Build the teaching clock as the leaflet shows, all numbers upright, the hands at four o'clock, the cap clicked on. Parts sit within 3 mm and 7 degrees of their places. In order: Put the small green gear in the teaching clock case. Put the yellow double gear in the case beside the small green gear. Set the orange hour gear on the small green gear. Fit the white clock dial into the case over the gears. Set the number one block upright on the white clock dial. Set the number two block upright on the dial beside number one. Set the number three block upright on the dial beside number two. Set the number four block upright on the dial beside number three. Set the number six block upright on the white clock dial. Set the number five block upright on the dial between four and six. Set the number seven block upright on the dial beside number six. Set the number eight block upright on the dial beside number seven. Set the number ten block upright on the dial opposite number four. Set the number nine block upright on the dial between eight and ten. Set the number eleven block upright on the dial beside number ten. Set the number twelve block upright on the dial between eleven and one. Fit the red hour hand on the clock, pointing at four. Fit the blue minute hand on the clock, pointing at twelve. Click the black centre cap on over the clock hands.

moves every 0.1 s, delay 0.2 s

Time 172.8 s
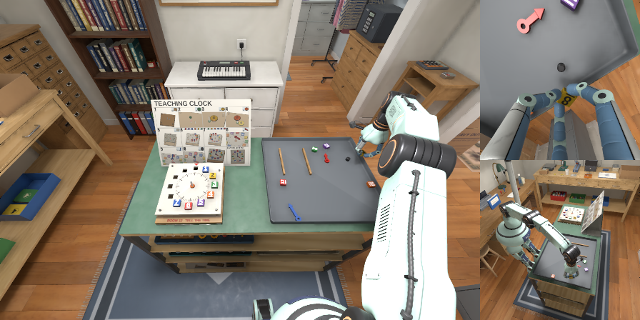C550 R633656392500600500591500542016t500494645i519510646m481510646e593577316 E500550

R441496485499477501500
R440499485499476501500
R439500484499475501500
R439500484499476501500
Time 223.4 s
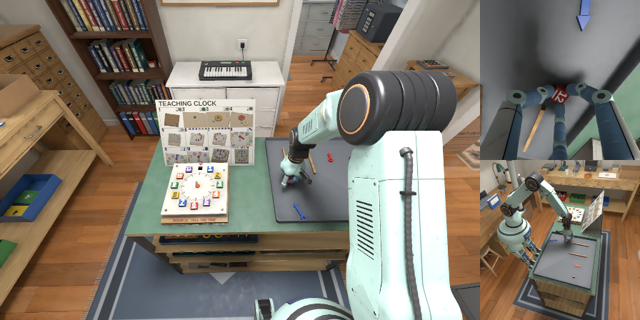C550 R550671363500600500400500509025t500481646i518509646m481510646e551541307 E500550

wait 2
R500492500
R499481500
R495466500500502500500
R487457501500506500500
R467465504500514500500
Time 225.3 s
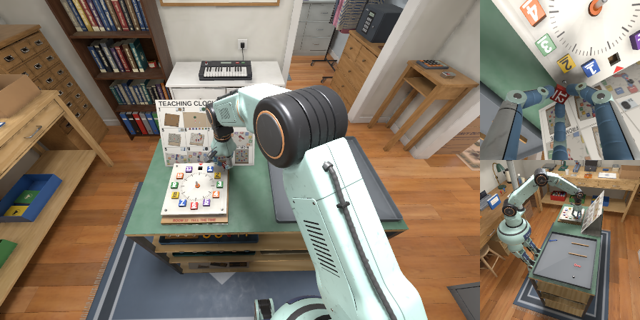C550 R480653371500600501458499591025t500482646i518510647m481511646e518548304 E500550

R460511505501518501500
R478514503500510501500
R492513502
R499508501501501501500
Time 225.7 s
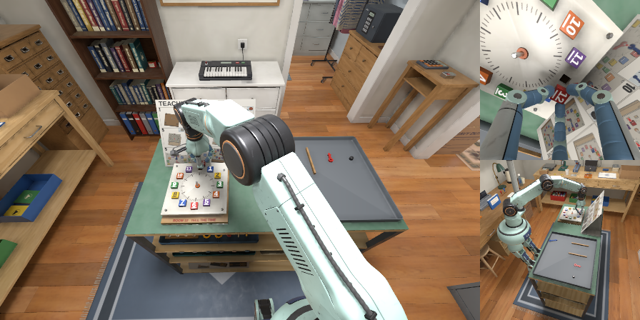C550 R459654374500600501489499599025t500482646i518510647m481511646e505563307 E500550

hold
hold
hold
R501502500500499502500
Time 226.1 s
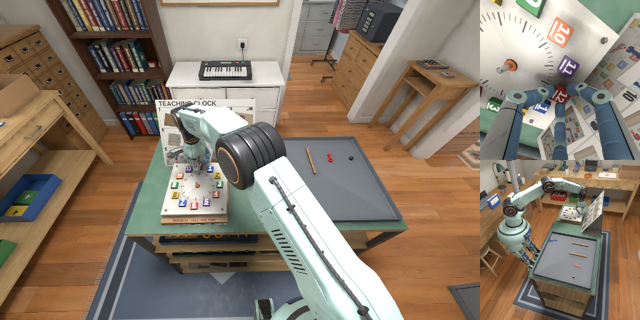C550 R455659374499600501496499600025t500482646i518510647m481511646e504566307 E500550

R501504500501499502500
R501506500501500501500
R500506500
hold
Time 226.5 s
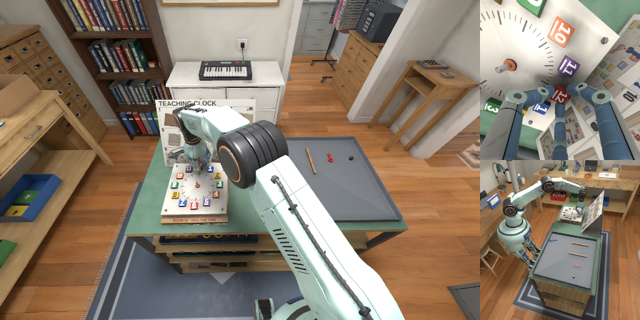C550 R455660374498600502495498600025t500482646i518510647m481511646e504565307 E500550

R500502500
hold
hold
Rt500503499i490497496m510498497
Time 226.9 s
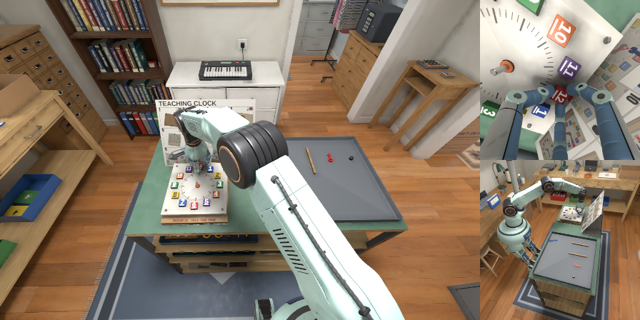C550 R455661374497600502495498600025t500482646i518510647m481511646e504565307 E500550

Rt500501500i496499499m503499499
Rt500499500i501501500m499500500
Rt500497500i503502500m497501500
Rt500495500i504502500m496503500
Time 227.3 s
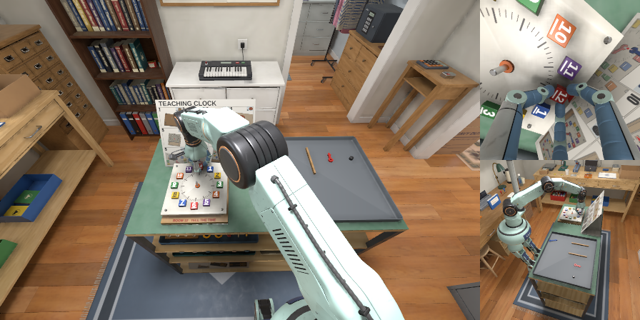C550 R455661374497600502495498600026t500481646i519510647m480511647e504565307 E500550

hold
Rt500496500i503502500m499501500
hold
R500499500t500498500i500501499
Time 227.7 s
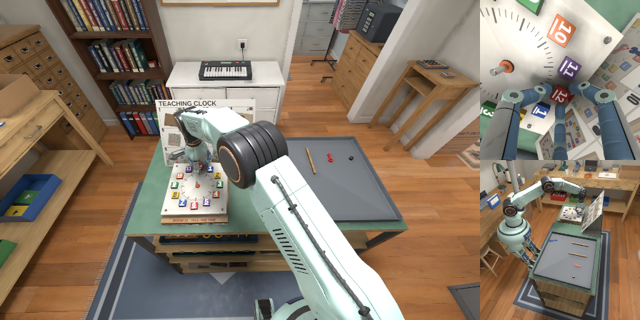C550 R455661374497600502495498600035t500476646i522512647m477514647e504565307 E500550

R500493500
R501487500
R507480501
R512476501
R512481501
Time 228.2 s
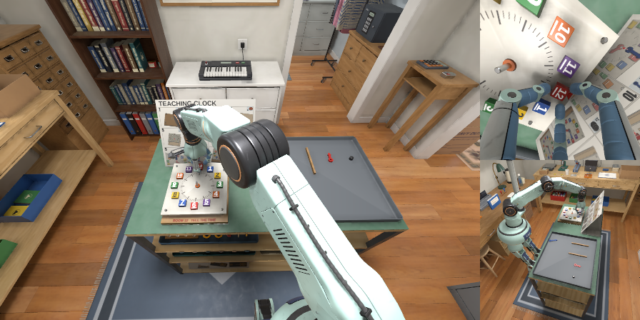C550 R455659374497600502495498600037t500474646i523513646m477513647e505564307 E500550

R509488501
R504495501
hold
hold
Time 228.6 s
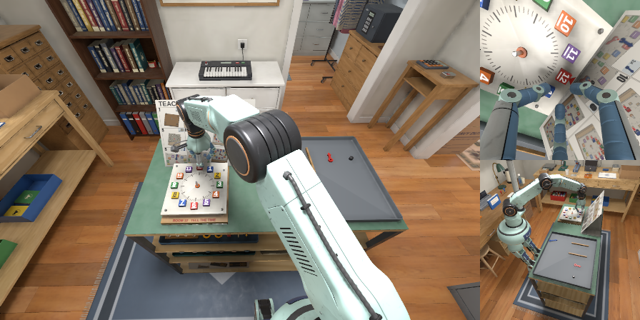C550 R460651375497600502495498600037t500474646i523514646m477513647e508558306 E500550

Rt500499500i501500500
Rt500491503i507504503m493504503
Rt500477505i523513505m478513505
Rt500460504i537521503m465520503
Rt500457498i537521498m460523497
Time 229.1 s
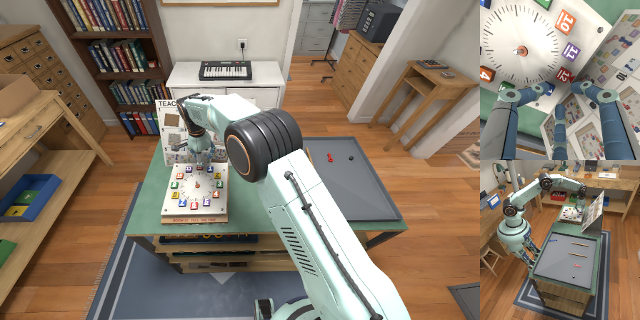C550 R460650375497600502495498600045t500469648i526515648m474515648e508558306 E500550

Rt500467495i529516495m471517495
hold
Rt500492498
hold
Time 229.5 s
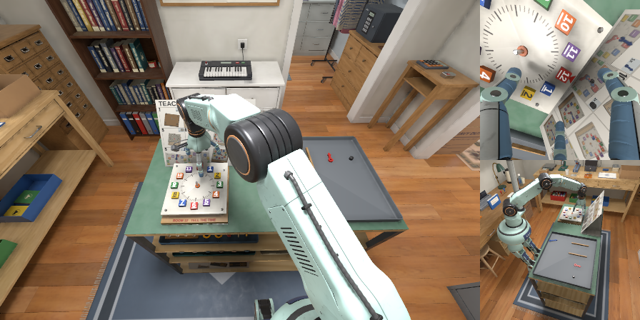C550 R460650375497600502495498600139t500422648i567538648m433539648e508558306 E500550

Rt500499500
R500498500t500506501i495497500m504497500
R500492500t500513500i490494500m510494500
R503485500i490495500
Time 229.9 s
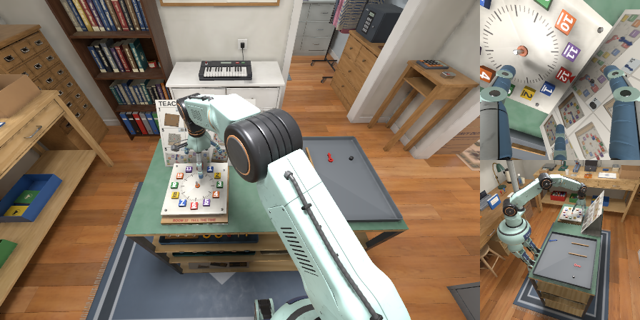C550 R460650375497600502495498600142t500418647i571540647m430541647e508558306 E500550

R517481502t500509499i491495499m509495499
R534481505499501500500t500506499i491495499m509495499
R549488507499502500500t500505500i490495500m509495500
R557496508t500506500i489494500m510494500
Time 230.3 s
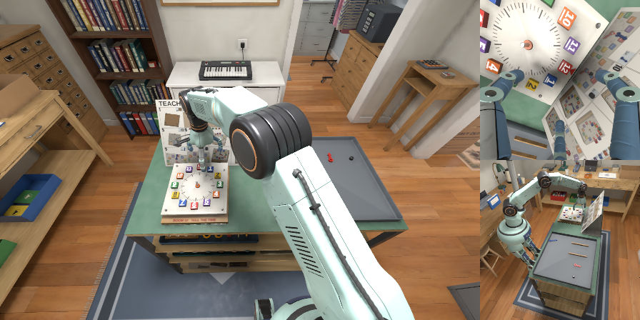C550 R465644376497600502495498600119t500432647i558534647m442534647e511554305 E500550

R560500508500501499500t500507500i489494500m511494500
R560500508499502499500t500508500i490494500m510494500
R561500508t500508500i490494498m510494499
R560500508500501499500t500508500i490494494m510494495
